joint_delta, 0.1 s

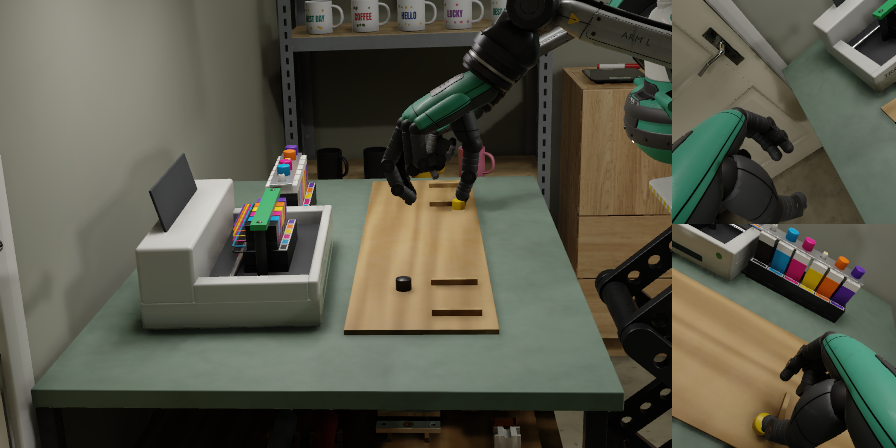R joints 60 105 -70 134 70 -34 44, 400 -308 82, -1 23 -97, 100 3 -1, 26, tips 15 19 124, 15 75 125, 6 43 74, -10 40 66, -22 39 59. L joints 106 102 -79 119 87 -72 18, 430 430 247, 0 0 -100, -100 0 0, 43, tips 15 -18 125, 24 -76 125, 6 -76 125, -10 -40 66, -21 -39 59. Torso joints 224. Base. Camera 433 1466 528, 10 -95 -29, -99 -9 -4

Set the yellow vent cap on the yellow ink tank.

R515518443506481537495500t500500500i500500500m500500499r500500500l500500499 L500499500499499500500499t500500500i499500500m500499500r500500500l500500500 B500500500
